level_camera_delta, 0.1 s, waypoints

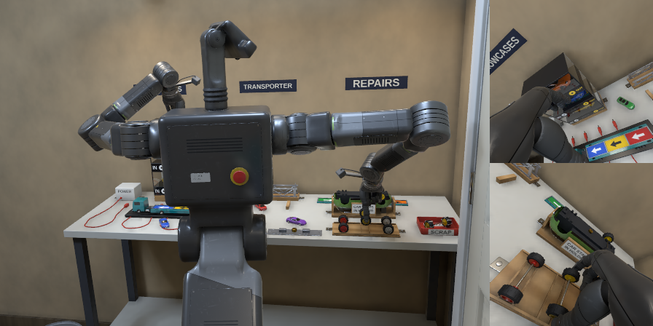R 388 603 1511, 0 100 0, 19 0 98, 55, tips 15 -1 125, 16 94 126, 7 43 70, -10 41 62, -21 39 56. L -258 303 1729, 0 100 0, -5 0 -100, 96, tips 15 12 123, 21 -106 124, 4 -106 125, -13 -107 122, -28 -104 102. Base. Camera 669, -1 26 97, 100 5 0

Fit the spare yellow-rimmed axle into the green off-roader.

R499481506500500500485t500503500i500498500m500500501r500500500l499500501 L500500500500500500500 B500500500
